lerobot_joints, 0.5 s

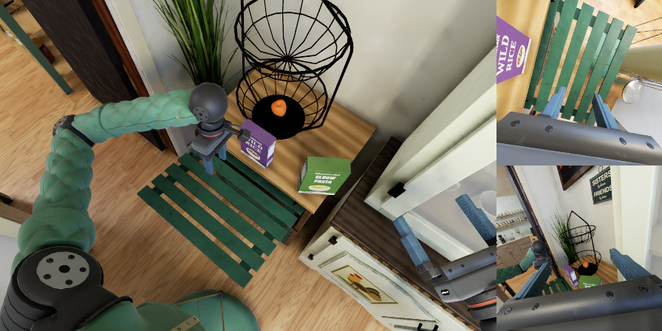R joints 35 25 6 142 -103 78 5, 574 -174 1255, 53 84 -7, 84 -54 -2, 110. L joints 41 56 -30 136 -83 115 -11, 498 271 984, -19 -15 -97, -97 -12 21, 50. Torso joints 624. Camera 278 -24 1731, 33 27 -91, 63 -78 0
{"right_j1.pos": 34.9, "right_j2.pos": 24.9, "right_j3.pos": 6.2, "right_j4.pos": 142.0, "right_j5.pos": -102.8, "right_j6.pos": 78.2, "right_j7.pos": 5.3, "right_grip.pos": 100, "left_j1.pos": 40.6, "left_j2.pos": 55.6, "left_j3.pos": -29.6, "left_j4.pos": 135.5, "left_j5.pos": -82.6, "left_j6.pos": 115.1, "left_j7.pos": -11.4, "left_grip.pos": 46, "t1.pos": 624.2}

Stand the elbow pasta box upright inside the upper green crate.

{"right_j1.pos": 34.8, "right_j2.pos": 24.9, "right_j3.pos": 6.3, "right_j4.pos": 142.1, "right_j5.pos": -102.8, "right_j6.pos": 78.2, "right_j7.pos": 5.3, "right_grip.pos": 100, "left_j1.pos": 58.2, "left_j2.pos": 48.6, "left_j3.pos": -41.1, "left_j4.pos": 128.6, "left_j5.pos": -82.2, "left_j6.pos": 112.5, "left_j7.pos": 0.5, "left_grip.pos": 54, "t1.pos": 625.4}
